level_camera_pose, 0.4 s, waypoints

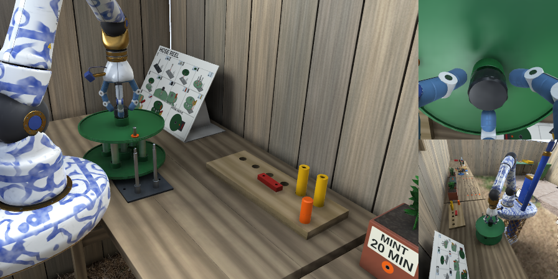R -258 417 1105, 0 100 0, -20 0 98, 52, tips 0 -34 146, 29 17 146, -30 18 146. Base. Camera 613, 1 42 91, 100 -2 0
R435604526500600500480500598052t500500500i500500500m500500500 B500500500

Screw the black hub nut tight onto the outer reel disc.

R436604526500600500412500548052i501500500
